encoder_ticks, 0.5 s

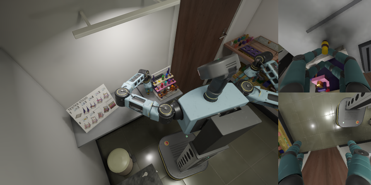R joints 107 134 -83 139 -83 112 97, 193 -452 215, 0 0 -100, 2 100 0, 112, tips 19 -66 131, 19 66 131, -19 66 131, -19 -66 131. L joints 90 52 -106 100 -82 69 27, 463 187 62, -7 -20 -98, 95 -31 0, 10, tips 19 14 130, 19 -13 130, -19 -5 128, -19 6 128. Torso joints 662. Base. Camera -241 421 1061, 58 -11 -81, -29 -95 -8
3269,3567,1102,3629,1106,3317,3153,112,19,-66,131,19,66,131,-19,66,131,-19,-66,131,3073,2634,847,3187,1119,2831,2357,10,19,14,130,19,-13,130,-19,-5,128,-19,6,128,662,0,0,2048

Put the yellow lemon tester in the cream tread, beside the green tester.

3269,3567,1102,3629,1106,3317,3152,112,19,-66,131,19,66,131,-19,66,131,-19,-66,131,3192,2684,882,3271,1204,2964,2286,0,19,5,128,19,-1,126,-19,-1,126,-19,2,126,662,0,0,2048
